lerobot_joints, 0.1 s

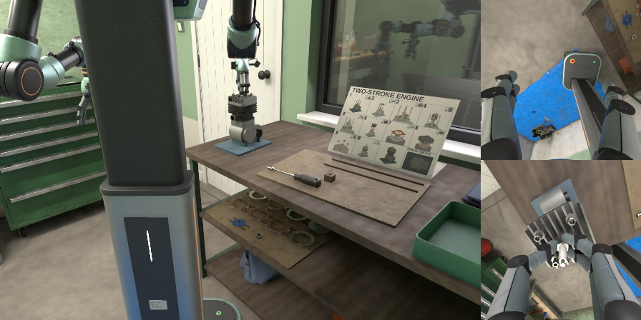R joints 38 -3 60 -2 -97 161, 639 -224 252, 2 0 -100, -94 -35 -2, 3, tips 0 -11 145, 12 9 146, -12 10 146. L joints -30 11 135 11 -103 98, 277 251 240, 0 0 -100, 0 -100 0, 126, tips 0 75 145, 12 -74 147, -12 -74 147. Torso joints 943. Base. Camera -784 -250 540, 92 3 -40, 2 -100 -2
{"right_j1.pos": 38.2, "right_j2.pos": -2.5, "right_j3.pos": 60.5, "right_j4.pos": -2.3, "right_j5.pos": -96.6, "right_j6.pos": 160.5, "right_grip.pos": 3, "right_thumb_x.pos": 0.0, "right_thumb_y.pos": -11.2, "right_thumb_z.pos": 144.8, "right_index_x.pos": 11.5, "right_index_y.pos": 9.0, "right_index_z.pos": 146.1, "right_middle_x.pos": -11.5, "right_middle_y.pos": 9.7, "right_middle_z.pos": 145.7, "left_j1.pos": -29.8, "left_j2.pos": 11.5, "left_j3.pos": 134.9, "left_j4.pos": 10.8, "left_j5.pos": -103.2, "left_j6.pos": 98.4, "left_grip.pos": 100, "left_thumb_x.pos": 0.0, "left_thumb_y.pos": 75.1, "left_thumb_z.pos": 145.5, "left_index_x.pos": 11.5, "left_index_y.pos": -74.1, "left_index_z.pos": 146.5, "left_middle_x.pos": -11.5, "left_middle_y.pos": -74.1, "left_middle_z.pos": 146.5, "t1.pos": 942.6, "forward.pos": 0.0, "left.pos": 0.0, "turn_left.pos": 0.0}

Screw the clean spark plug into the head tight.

{"right_j1.pos": 38.3, "right_j2.pos": -2.3, "right_j3.pos": 60.2, "right_j4.pos": -1.8, "right_j5.pos": -96.7, "right_j6.pos": 163.7, "right_grip.pos": 5, "right_thumb_x.pos": 0.0, "right_thumb_y.pos": -13.2, "right_thumb_z.pos": 144.8, "right_index_x.pos": 11.5, "right_index_y.pos": 11.0, "right_index_z.pos": 146.1, "right_middle_x.pos": -11.5, "right_middle_y.pos": 11.7, "right_middle_z.pos": 145.7, "left_j1.pos": -29.7, "left_j2.pos": 11.4, "left_j3.pos": 134.9, "left_j4.pos": 10.7, "left_j5.pos": -103.2, "left_j6.pos": 98.3, "left_grip.pos": 100, "left_thumb_x.pos": 0.0, "left_thumb_y.pos": 75.1, "left_thumb_z.pos": 145.5, "left_index_x.pos": 11.5, "left_index_y.pos": -74.1, "left_index_z.pos": 146.5, "left_middle_x.pos": -11.5, "left_middle_y.pos": -74.1, "left_middle_z.pos": 146.5, "t1.pos": 942.6, "forward.pos": 0.0, "left.pos": 0.0, "turn_left.pos": 0.0}
